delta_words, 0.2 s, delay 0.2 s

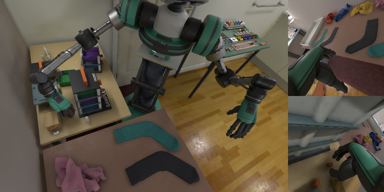R -278 756 392, -4 100 -8, 88 0 -48, 32, tips 15 24 124, 24 70 126, 7 70 125, -10 40 66, -21 39 60. L 503 554 300, 0 100 0, 32 0 95, 96, tips 15 12 123, 21 -106 124, 4 -106 126, -13 -107 122, -28 -104 102. Base. Camera 1599, 15 80 58, 98 -18 0

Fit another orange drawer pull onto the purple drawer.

R down 21 near 1 tipaway 0 open 1t500500500i500500500m500500500r500500500l500500500 L right 0t500500500m500500500 B500500500
